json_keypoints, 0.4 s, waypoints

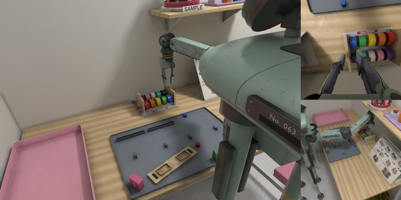R 862 -7 154, -1 1 -100, 4 100 1, 30. Base. Camera -148 392 668, 83 -23 -51, -30 -95 -7
{"arm": {"points": [862.2, -7.6, 273.7, 860.6, -31.6, 153.5, 862.5, 18.4, 153.9]}, "base": [0.0, 0.0, 0.000]}

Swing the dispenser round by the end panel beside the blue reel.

{"arm": {"points": [873.1, -17.1, 263.8, 875.3, -41.8, 143.8, 871.4, 8.1, 143.9]}, "base": [-0.1, -0.2, 0.000]}
